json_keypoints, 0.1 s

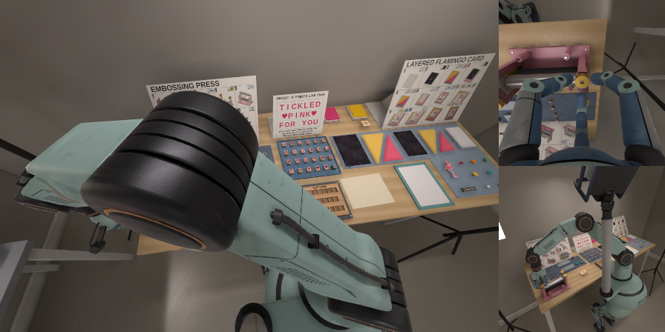R 199 533 145, 0 0 -100, 54 84 0, 31, tips 0 -24 147, 21 12 147, -21 12 146. Base. Camera 37 201 694, 47 -7 -88, -14 -99 0
{"arm": {"points": [199.1, 532.7, 265.0, 184.7, 510.9, 145.1, 212.7, 554.1, 145.0], "thumb": [0.0, -23.5, 146.5], "index": [20.6, 12.1, 146.7], "middle": [-20.8, 11.5, 146.2]}, "base": [0.0, 0.0, 0.000]}

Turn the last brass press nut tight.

{"arm": {"points": [200.1, 533.3, 264.9, 196.6, 506.9, 145.0, 201.0, 558.6, 144.7], "thumb": [0.0, -24.0, 146.7], "index": [20.7, 12.2, 146.6], "middle": [-20.8, 11.7, 146.2]}}
